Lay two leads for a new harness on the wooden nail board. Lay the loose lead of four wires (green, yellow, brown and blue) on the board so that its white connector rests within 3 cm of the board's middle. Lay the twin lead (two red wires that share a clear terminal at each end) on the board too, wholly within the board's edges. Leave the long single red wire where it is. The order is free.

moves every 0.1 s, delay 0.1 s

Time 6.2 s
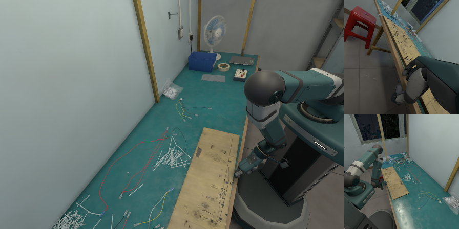C542 R566693343492600497405492470024t517522606i515577613m506544574e554568343

R500472500i501496496e501471500
R501473500i502491495e501474500
R502477501i502491495e499479500
R502484501e498486500
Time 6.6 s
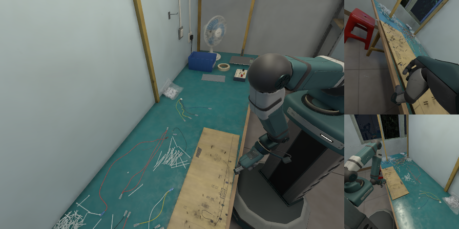C542 R565683342493600497405493470023t517521606i516575609m506544574e554556343

hold
hold
R500500500
hold
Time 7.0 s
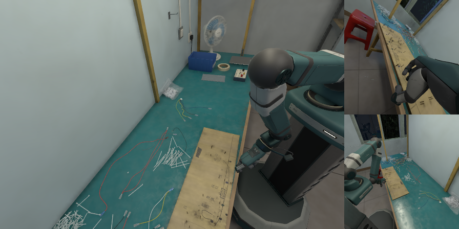C542 R565681343493600497405493470022t517521607i517572608m506544574e554553343

hold
R491500500499501500500t500502500i500498500
R482497500499503500500
R469493501498505500500
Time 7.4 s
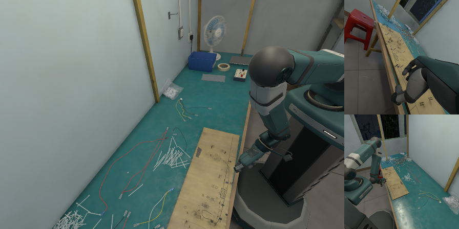C542 R563680342493600497405493471020t517522607i517571608m506544574e554552343

R458491501498506501500t499499500
R449491502498506501500t500502499i501497499m500500499
R446490503498506501500t500500499i500498500m500499500
R446488508498507502500t500503499i500496499m500500498
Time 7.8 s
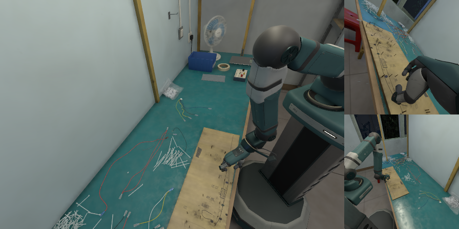C542 R545677342492600495403491479018t517524606i517569607m506544574e556542348

R448486514497509503500t500500501i499501501m500500501
R455484524497511505500t500500501m500500501
R461482533497513507500m500500501
R470481542497514509500i500501500
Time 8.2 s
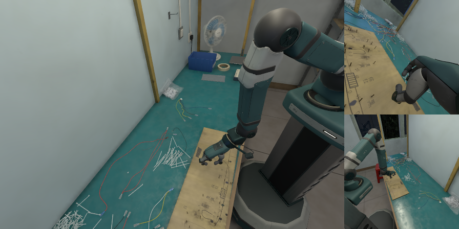C542 R524671348486599492401486494017t517524607i517569608m506543574e558535356

R477480547497514510500
R483481551498515511500
R485481552498514511500
R486481552499514511500
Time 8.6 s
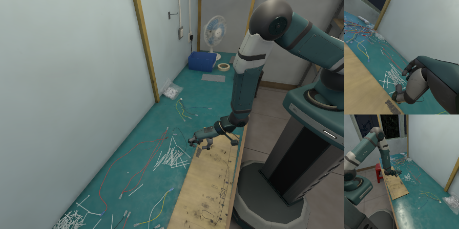C542 R513662367471595491405472515017t517524607i517569608m506544574e559533369

R486481551499513511500
R487481552500513510500
R487481552500512510500
R487483552500512509500
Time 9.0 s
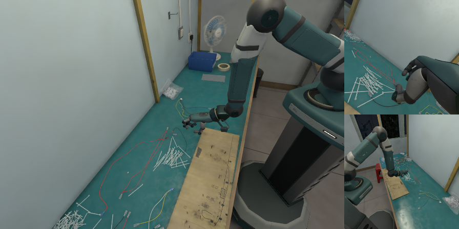C542 R506654387456590496415460533017t517524607i517569608m506544574e561531381

R488485553500512508500
R490486555500512506500
R493488556499511504500
R495491556498511502500
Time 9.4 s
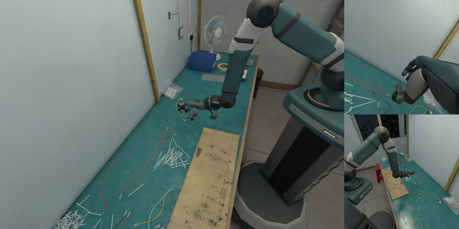C542 R499648409447585503426452547017t517524607i517569608m506544574e564531391

R497493557497511500500
R499496558496512499500
R501497559495512497500
R503499558494511496500
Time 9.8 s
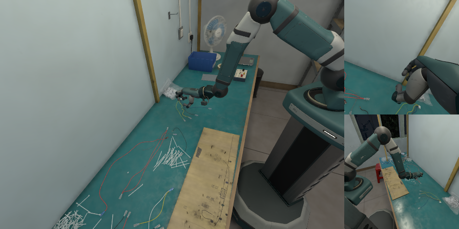C542 R497645432448585507435455561017t517524607i517569608m506544574e568530400

R505500558493511495500
R506503558492512495500
R507503559491512495500
R509505558491511494500
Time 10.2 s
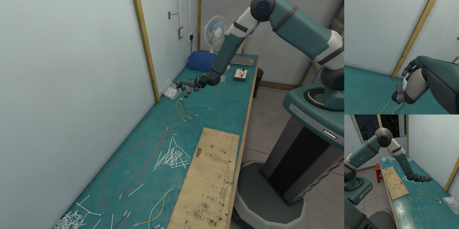C542 R498646456456590506443467575017t517524607i517569608m506544574e573531409

R512506557491511494500
R514508557490511494500
R515510556489511494500
R516510553490511494500
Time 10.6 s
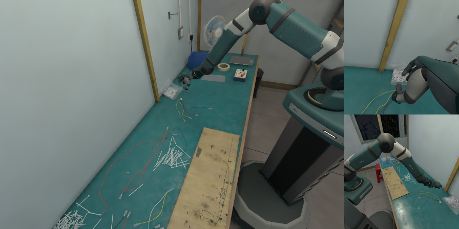C542 R501649479465594499454484587017t517524607i517569608m506544574e576536418

R516510547490510495500
R514508536492507496500
R510506525495505497500
R506503513
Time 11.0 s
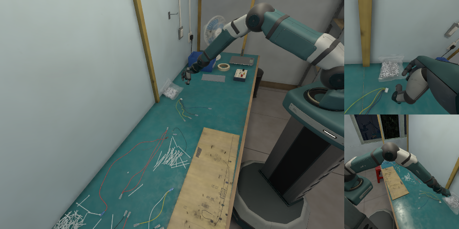C542 R506653496472595490464499593017t517524607i517569608m506544574e578545427

R503501505
hold
R500499500500500500500
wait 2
R500500500
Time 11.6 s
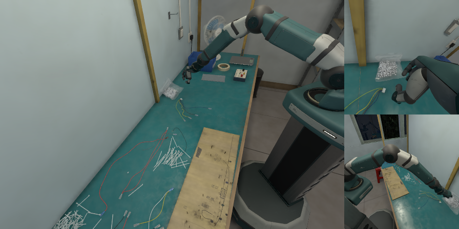C542 R507653499472596490466500594017t517524607i517569608m506544574e579547428

R500504500e500504500
R500512500e500512500
R500520500e500519500
R500525500e499524501
R500525500e499524501
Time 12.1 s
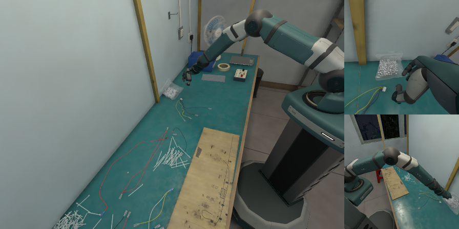C542 R507660499472596490466500594017t517524607i517569608m506544574e579554428

R500524500e500523500
R500522500e500522500
R500522499e500521500
R500519499e500519500
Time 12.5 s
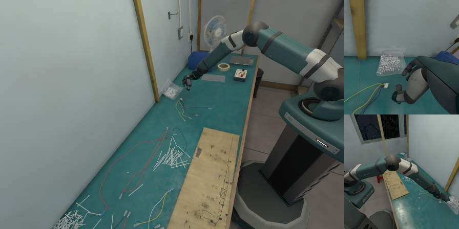C542 R507668499472596490466500594017t517524607i517569608m506544574e578561429

R500519500e500519500
R500518500e500519500
R501514500e501515499
Re501508498
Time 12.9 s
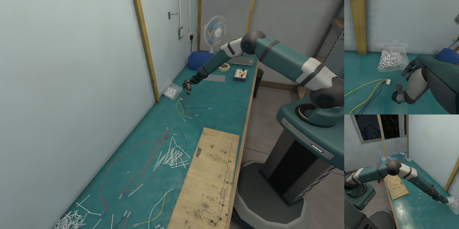C542 R507678499472596490466500594017t517524607i517569608m506544574e579571428

hold
hold
hold
hold
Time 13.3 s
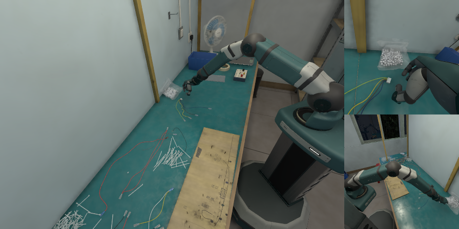C542 R507678499472596490466500594017t517524607i517569608m506544574e579571428

R496505500500499500500
R493510501500498499500
R489517502500497498500
R486521503501496498500
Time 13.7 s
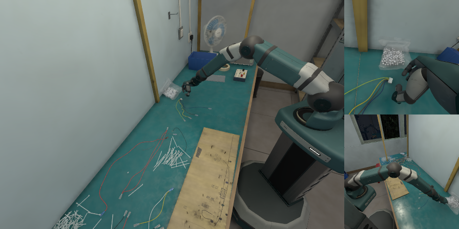C542 R505681499474596490464500593017t517524607i517569608m506544574e578574429

R486522503501496498500
R488521502501497499500
R491518501
R494514500500499500500
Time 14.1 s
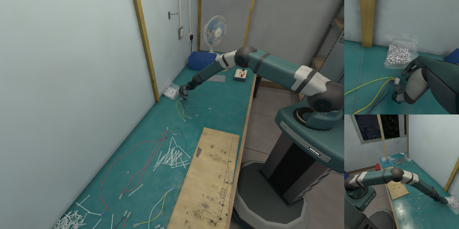C542 R500690500476597489459500591017t517524607i517569608m506544574e575584430

R497508500
hold
hold
hold
hold
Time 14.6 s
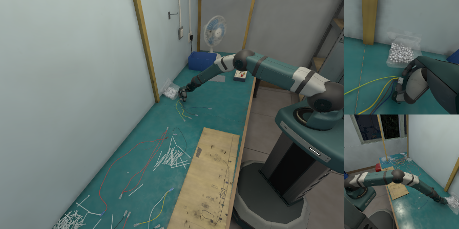C542 R499693500477597489459500591017t517524607i517569608m506544574e574589430

R500502501
R500504502
R500505503
R500505504501500500500
R500505503
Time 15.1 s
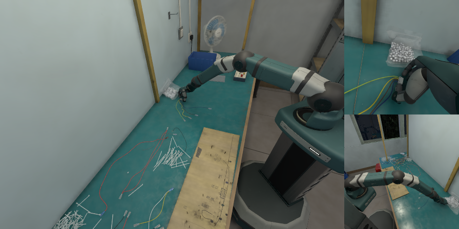C542 R498694501477597489459500591017t517524607i517569608m506544574e574591430

R500500499500500500500
hold
hold
hold
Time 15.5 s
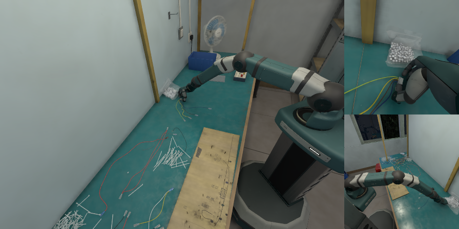C542 R498694501477597489459500591017t517524606i517569608m506544574e574591430

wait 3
R501500500
R501501500
hold
Rt500505500i500495500
hold
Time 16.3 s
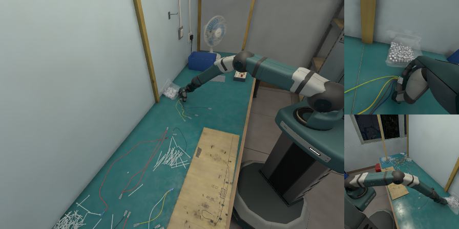C542 R499694501477597490459500591017t517524606i517569608m506544574e574591430

Ri501495500
Rt500503500i500495500
Ri500495500
Rt500502500i500495500
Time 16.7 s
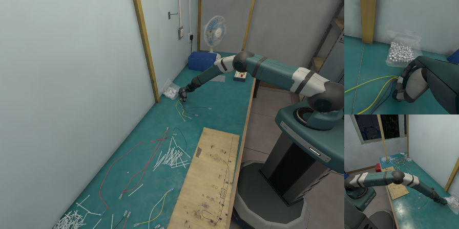C542 R499694501477597490459500591011t517528607i518564608m506544574e574591430

Rt500503500i501495500
Rt500504500i500499500
Rt500501499i500498499
Rt500502498i500497497m500500497
hold
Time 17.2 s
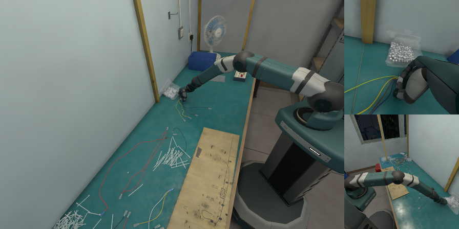C542 R499694501477597490459500591007t517530607i518560609m506544574e574590430

Rt501503499i501495498m500500497
Rt500502500i501496499m500500497
Rm500500497
Rm500500497
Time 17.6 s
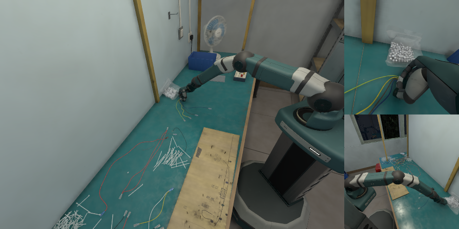C542 R499694501477597490459500591006t518531606i518560608m506544570e574591430

hold
R499500500
R499493500t499502499
R500483499i500495498m500500499
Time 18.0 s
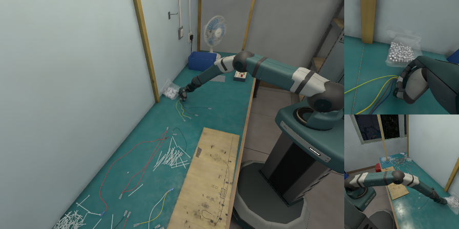C542 R499694501477597490459500591006t518531607i518560608m506544568e574590430

R501470495502499500500t499501499i500496498
R503461490504497501500
R504454483508494502500m500500501
R505452476510492502500t500501499
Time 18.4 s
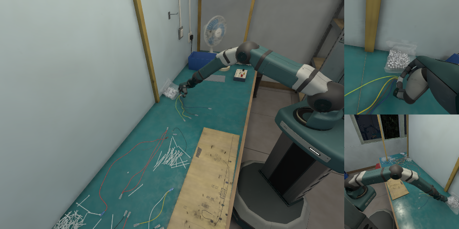C542 R499681498475597493456495590006t518531607i518560609m506544567e575579428

R506450471512491502500
R507450469513491503500
R507450469513491503500
R506451468513491502500i501495498
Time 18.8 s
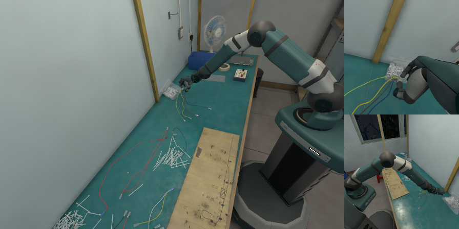C542 R503660487471595507446477581006t518531607i518560608m506544568e580557420

R506452468513491502500t500502499m500500499
R506453466513491502500
R507456462512491501500t500502498m500501498
R507460458511491499500
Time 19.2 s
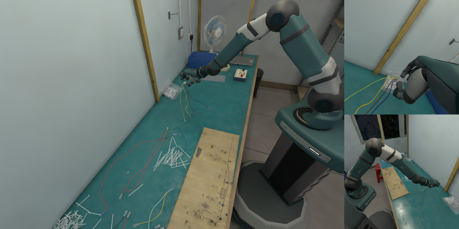C542 R506640474465591522438461568006t518531607i518560609m506544567e588540408

R507465454509490497500
R508470451508489496500
R508476447507488494500
R507481445506487492500
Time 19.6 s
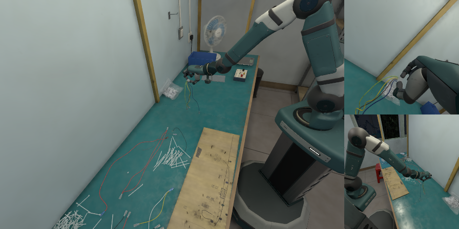C542 R511626455465589529428454552007t518531607i518560609m506545566e598528394

R507487444505486491500
R507492443504486490500
R507495444504485490500
R507495445504485490500
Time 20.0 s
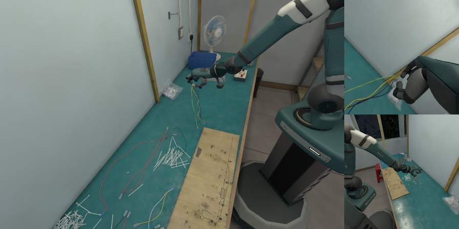C542 R516621433470590530414461533007t518531607i518560609m506545566e609521382

R506496447504484490500
R506496448505484491500
R506496449505484492500
R506497450505484492500
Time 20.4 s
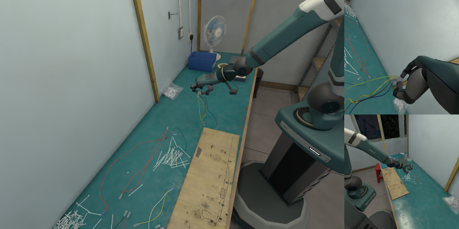C542 R521619412474591532405470509007t518531607i518560609m506545566e620518374

R505499452505483492500
R504502454505483493500
R504507457505484493500
R503512459506484493500
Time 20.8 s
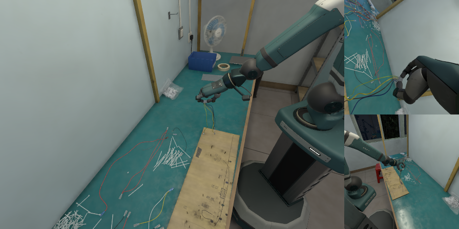C542 R524619394476591534403480484007t518531607i518560609m506545566e628517369

R501520462506484493500
R500526465506484492500
R499532468506484492500
R499536469506484492500
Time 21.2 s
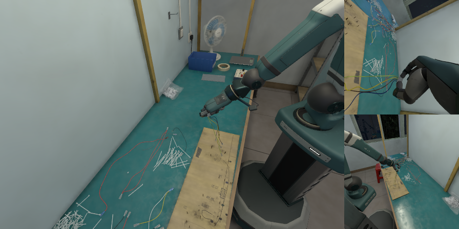C542 R526628380477590538408492461007t518531607i518560609m506545566e625517369

R499538470506485492500
R499538470506485492500
R499538470505485494500
R499538471505486496500
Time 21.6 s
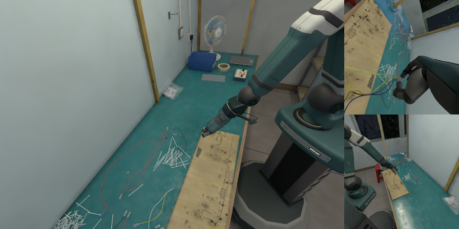C542 R526644369478588541419507442007t518531607i518560609m506545566e610520368

R499537471504488498500t498502499i501495497
R499536471503489500500
R498536472502490502500
R498536473501491504500
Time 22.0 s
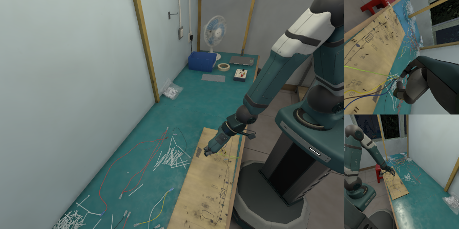C542 R526659357472586542430512429006t517531607i518560609m506545566e593526364

R497535473500492506500
R497535473499493507500
R497534474499493508500
R498534475499494508500
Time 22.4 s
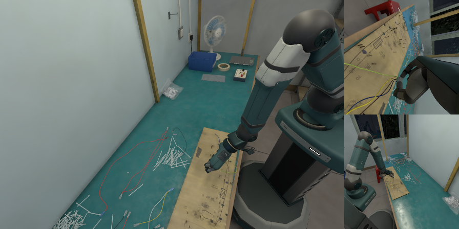C542 R524674347460584538438506422006t517531607i518560609m506545566e577537356

R499532481499495506500
R499528487499497504500
R499523492t500501499
R500517496t500500499i501496498m500500501
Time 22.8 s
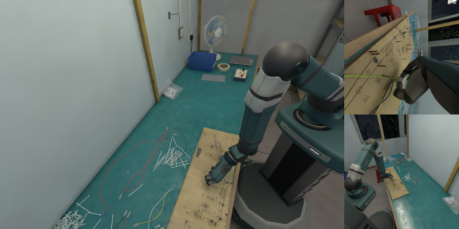C542 R523686340452581534443501418006t517531607i518560609m506545566e565552349

R501510499m500499501
Rt500501499m500499502
R500501500500500500500
hold
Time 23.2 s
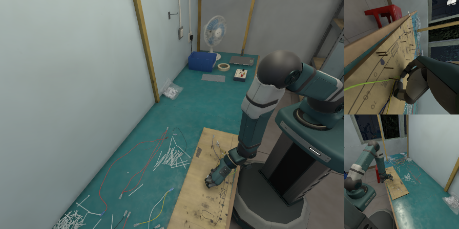C542 R523690339452581534443500418006t516531607i519560608m506544567e562557347

hold
R500500500
hold
hold
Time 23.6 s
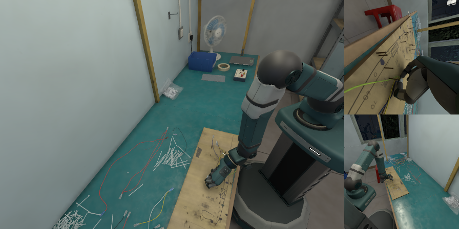C542 R523690339452581534443500418006t516531607i519560608m506544568e563557347

hold
R500500500
hold
hold
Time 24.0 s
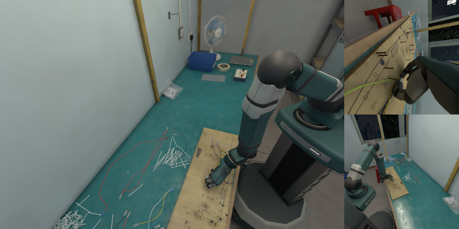C542 R523690339452581534443500418006t516531607i519560608m506544568e563557347

hold
Rt501501499
Ri500499500
Rt500499500i500501500
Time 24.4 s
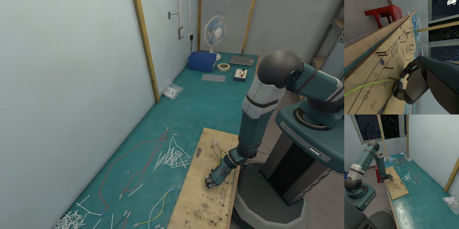C542 R523689339452581534443500418006t516531607i519560608m506544568e563556347

Rt500496501i500503500
Rt499494501i499505500
Rt500494500i499509500m500500503
Rt500497499i499506499m500500505
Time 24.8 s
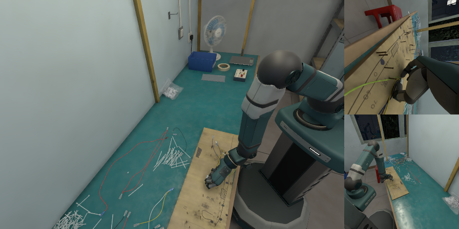C542 R523690339452581534443500418013t516526607i518564609m506544568e563557347

Rt501500499m500500505
hold
Rm500500502
hold
hold
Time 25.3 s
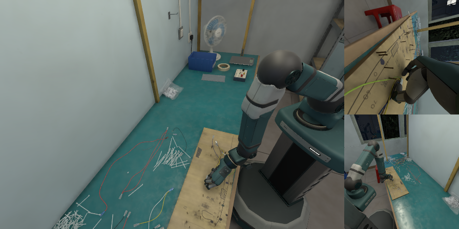C542 R523690339452581534443500418016t517525606i517569608m506543574e563557347

R500492500
R500483501
R499470503499501501500
R497463506498503502500t501504500i500496500
R492466514495508503500t500502499i500498499m500500499
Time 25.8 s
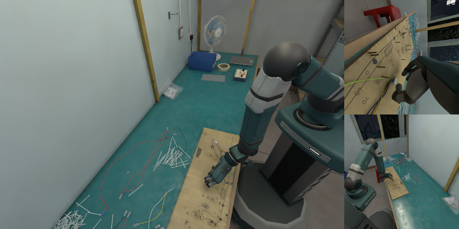C542 R523683340451581534443499418016t517525606i517569608m506543574e567550349

R488475523492512505500t500503500i500497500m500500501
R486487527491514506500t500501500i500499500m499500500
R485494528491514507500t500501501i500499501m500500501
R485497529491514507500t500500499i500498500m500500499
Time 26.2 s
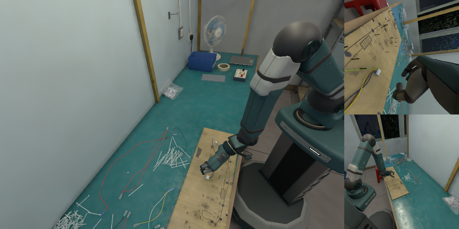C542 R519672347452581532432488428011t517528606i517566607m506543574e571543355

R485498530491514507500t500499500i500500501m500501500
R485499531491513507500t500502499i500498499m500500499
R485499532490514507500t500501501i500500499m500500501
R485498535490514506500i500500499
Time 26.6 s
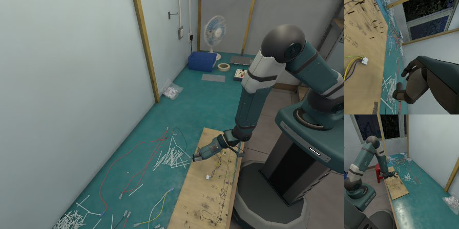C542 R511671360450581530420470448010t517529606i518564608m506544573e566547364

R485497537490514504500
R484497539490515502500i500500501
R484497541490515501500
R485497543490515499500
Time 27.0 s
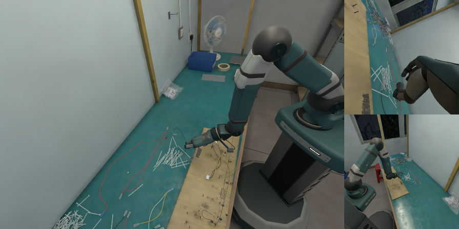C542 R505670373452583528414461468010t517529607i518565607m506543574e565548371

R486496544490514497500
R485497545490514496500
R485499546490514495500
R484502547490514494500
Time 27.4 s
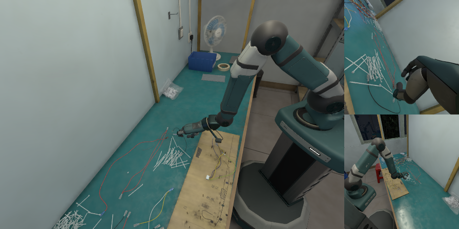C542 R498669390461589524408461492010t517529607i518565608m506543574e567547379

R483504547490513493500
R482506546491512491500
R482508546491512491500
R482509544491511491500
